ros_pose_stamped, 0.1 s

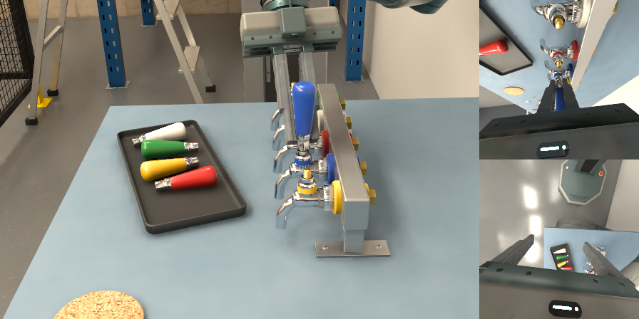R 478 -212 360, 0 0 -100, 0 100 0, 128. L 845 62 111, 63 14 -77, -20 98 1, 18. Camera 1564 73 471, -87 -11 -48, -11 99 -4
right_pose: {position: {x: 0.4776, y: -0.2120, z: 0.3603}, orientation: {x: 0.000, y: -1.000, z: 0.000, w: 0.001}}
right_gripper: {position: 0.1280}
left_pose: {position: {x: 0.8447, y: 0.0623, z: 0.1107}, orientation: {x: -0.093, y: 0.935, z: 0.041, w: 0.340}}
left_gripper: {position: 0.0180}

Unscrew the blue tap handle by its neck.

right_pose: {position: {x: 0.4777, y: -0.2124, z: 0.3601}, orientation: {x: 0.000, y: -1.000, z: 0.000, w: 0.000}}
left_pose: {position: {x: 0.8463, y: 0.0588, z: 0.1116}, orientation: {x: -0.299, y: 0.890, z: 0.110, w: 0.328}}
left_gripper: {position: 0.0079}
